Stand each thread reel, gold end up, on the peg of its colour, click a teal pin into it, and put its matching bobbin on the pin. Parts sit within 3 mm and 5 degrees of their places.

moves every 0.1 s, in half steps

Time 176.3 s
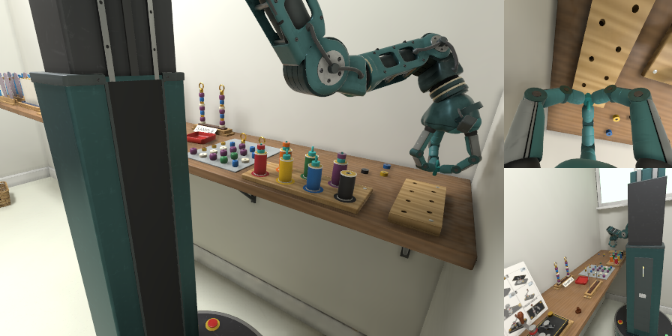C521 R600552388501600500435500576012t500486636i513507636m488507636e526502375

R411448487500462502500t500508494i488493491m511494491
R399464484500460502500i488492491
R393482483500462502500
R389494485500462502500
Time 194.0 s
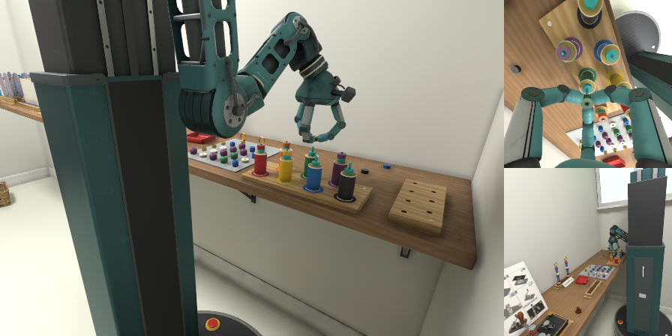C521 R537544409500600500400500504015t500483635i513507636m486508635e485517363

hold
R500502500
hold
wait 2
R500502500
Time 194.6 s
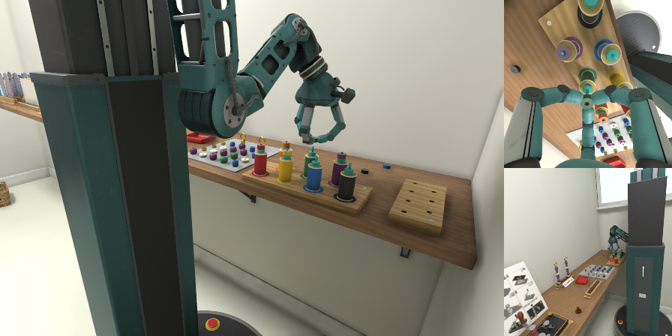C521 R537544409500600500400500504015t500483635i513507636m486508635e485517363

R500506498
R500510498
R500512498i491493494
R500512498i491493494
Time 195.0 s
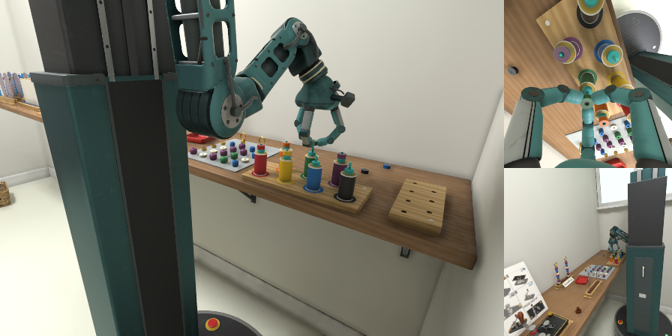C521 R537546409500600500400500504015t500483635i513507636m486508635e485517362

R500512500i491493493
R500512500i491493493
R500512500i491493493
R500510500i491493493
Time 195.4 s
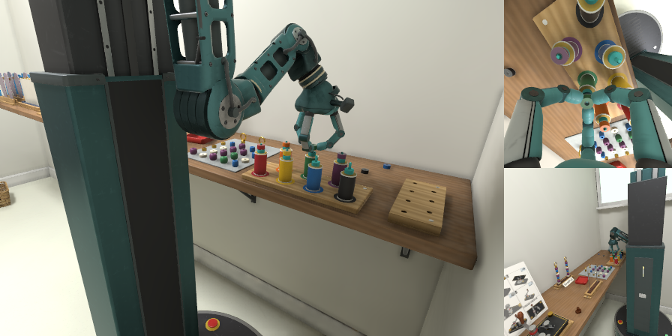C521 R537549408500600500400500504015t500483635i512507636m486508635e484517361

R500510500i491493493
R500510500i491493493
R500508500i491493493
Ri491493493
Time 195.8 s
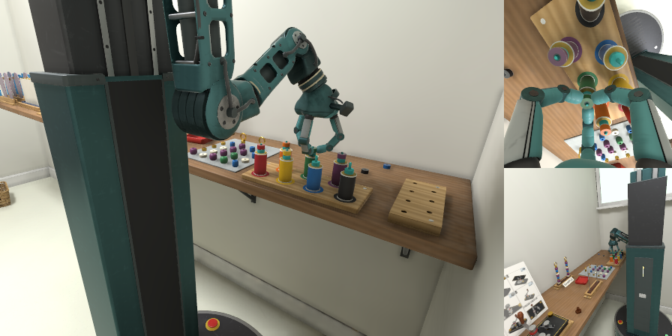C521 R537550408500600500400500504015t500483635i512507636m486508635e483517360

Ri491493493
R500502500i491493493
Rt500505497i493495495m506496496
R500500500t500502499i498498499m502499499
Rt500499500i501500500m499500500
Rt500498500
